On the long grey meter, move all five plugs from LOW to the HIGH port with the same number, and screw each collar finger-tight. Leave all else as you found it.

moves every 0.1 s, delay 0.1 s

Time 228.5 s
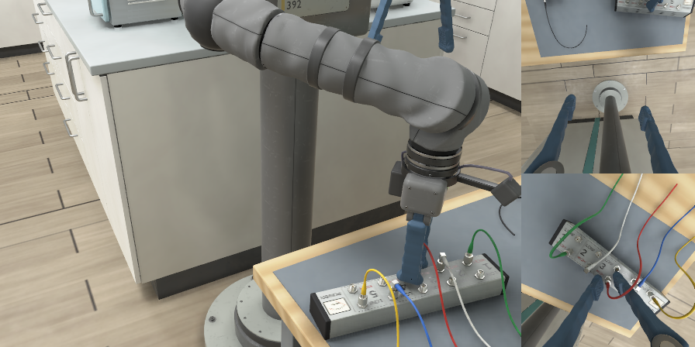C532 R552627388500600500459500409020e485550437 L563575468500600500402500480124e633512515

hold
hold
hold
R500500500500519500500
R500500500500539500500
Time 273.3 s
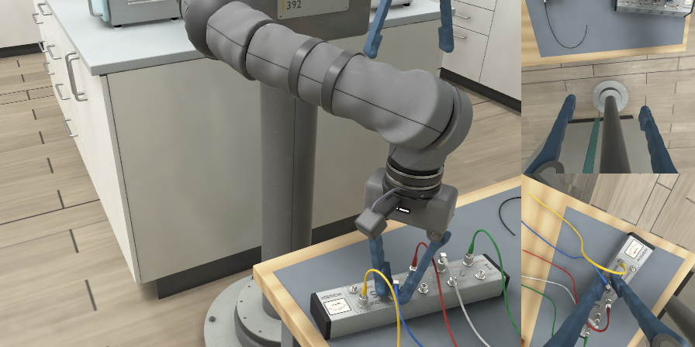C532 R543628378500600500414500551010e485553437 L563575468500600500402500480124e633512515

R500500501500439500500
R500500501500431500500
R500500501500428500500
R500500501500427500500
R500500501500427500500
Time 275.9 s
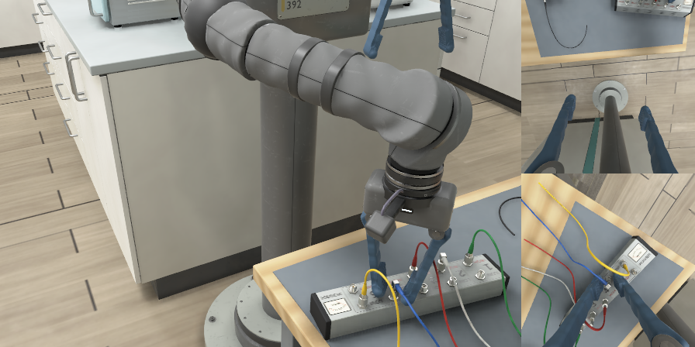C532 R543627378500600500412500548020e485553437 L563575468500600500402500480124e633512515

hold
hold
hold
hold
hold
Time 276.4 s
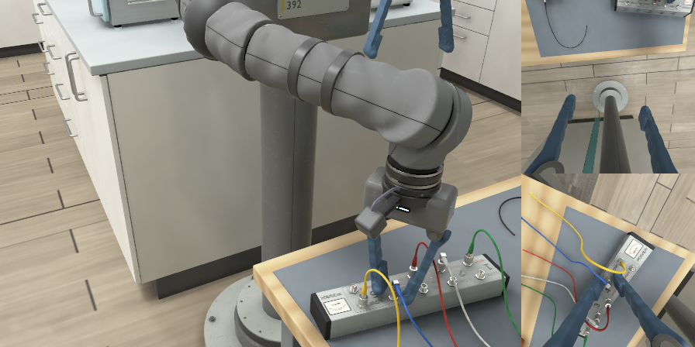C532 R543627378500600500415500552011e485553437 L563575468500600500402500480124e633512515

hold
hold
R500500500500490500500
R500500500500472500500
R500500500500453500500
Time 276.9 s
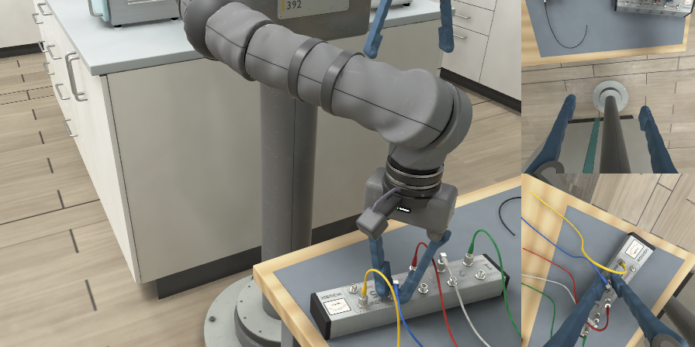C532 R543627378500600500413500548010e485553437 L563575468500600500402500480124e633512515

R500500500500439500500
R500500500500432500500
R500500500500428500500
R500500500500427500500
R500500500500427500500
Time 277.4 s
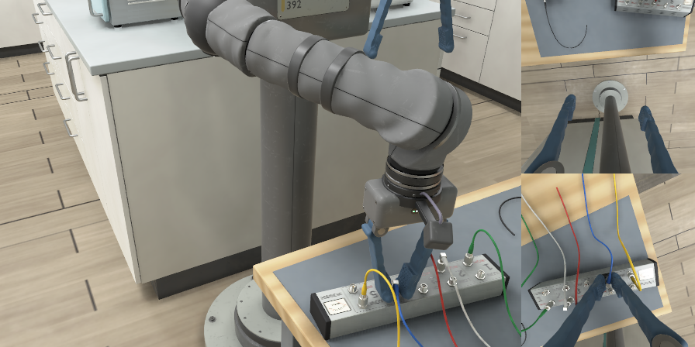C532 R543627378500600500405500468010e485552437 L563575468500600500402500480124e633512515

R500500500500434500500
R500500500500446500500
R500500500500463500500
hold
R500500500500491500500
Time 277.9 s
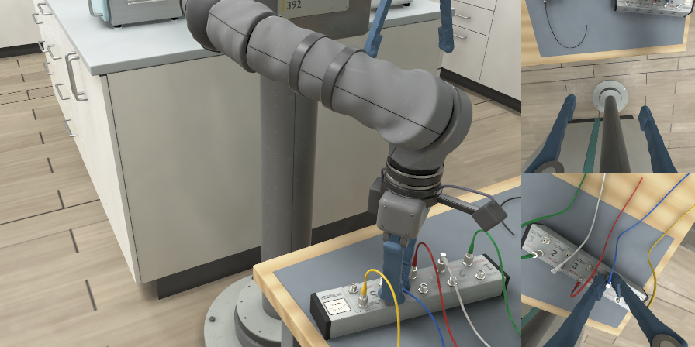C532 R543627378500600500454500411010e485550437 L563575468500600500402500480124e633512515

hold
hold
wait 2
R500500500500500500510
hold
hold
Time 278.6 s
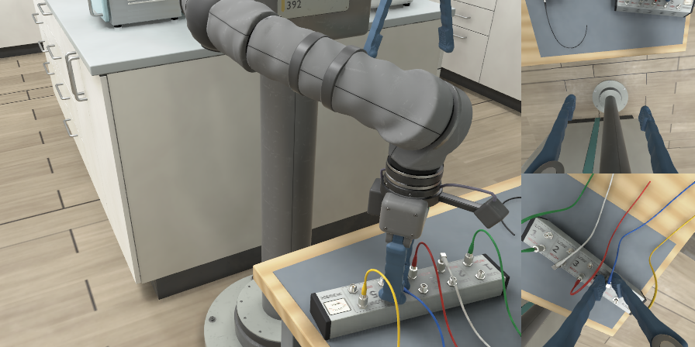C532 R543627378500600500458500409010e485550437 L563575468500600500402500480124e633512515

hold
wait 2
R500500500500510500500
R500500500500528500500
R500500500500547500500
R500500500500561500500
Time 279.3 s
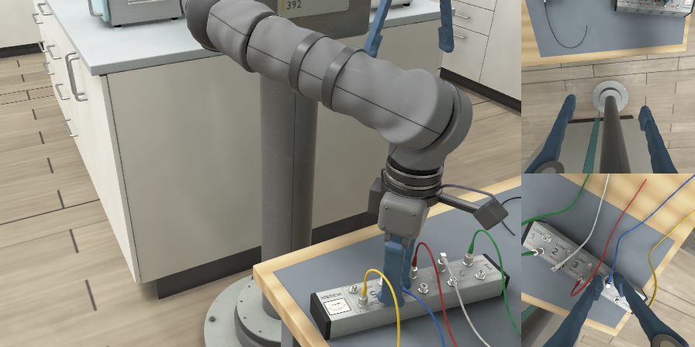C532 R543627378500600500450500413020e485550437 L563575468500600500402500480124e633512515

R500500500500568500500
R500500500500572500500
R500500500500573500500e499508500
R500500500500573500500
R500500500500566500500
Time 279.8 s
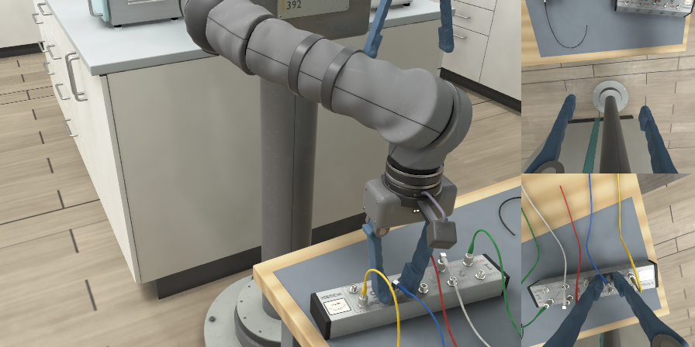C532 R543627378500600500400500494020e485552437 L563575468500600500402500480124e633512515

R500500500500554500500
R500501500500537500480
hold
R500500500500509500500
hold
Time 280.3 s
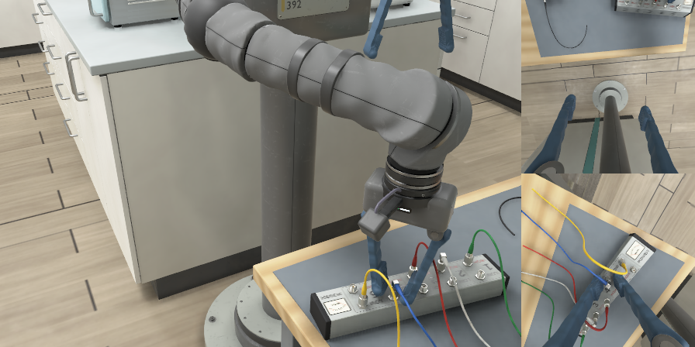C532 R543627378500600500413500550017e485553437 L563575468500600500402500480124e633512515

hold
hold
R500499500500490500500
R500499500500472500500
R500499500500453500500
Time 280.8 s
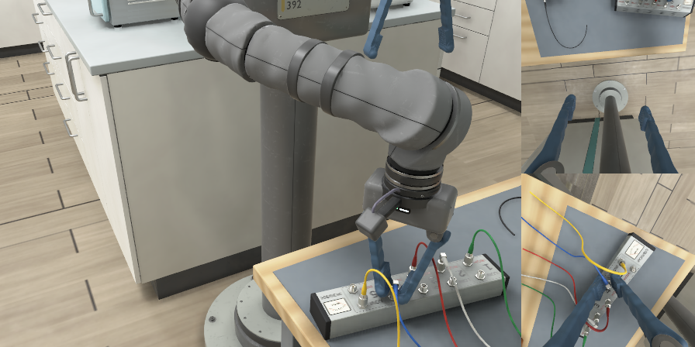C532 R543628378500600500413500549010e485554437 L563575468500600500402500480124e633512515

R500499501500439500500
R500499501500432500500
R500499501500428500500
R500499500500427500500
R500499500500427500500
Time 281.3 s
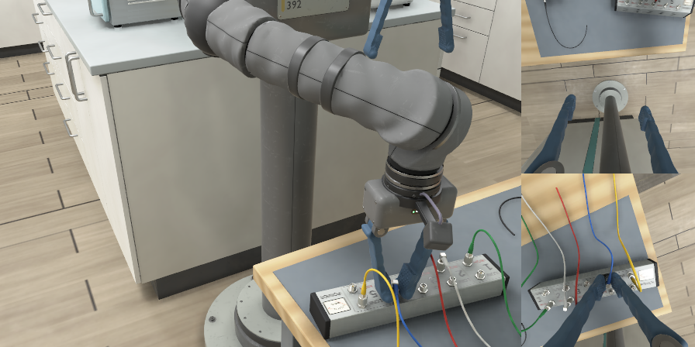C532 R543627378500600500405500468010e485552437 L563575468500600500402500480124e633512515

R500499500500434500500
R500499500500446500500
R500499500500463500510
hold
R500499500500491500500
